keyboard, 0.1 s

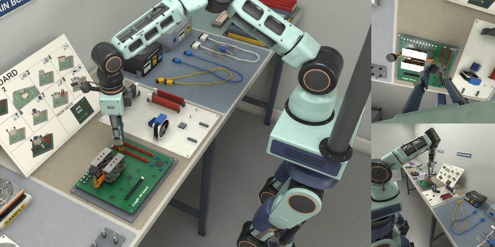R -190 870 881, 1 100 1, 1 -1 100, 24. Base. Camera 1008, 1 68 73, 100 -2 0

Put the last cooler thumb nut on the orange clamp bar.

> x13
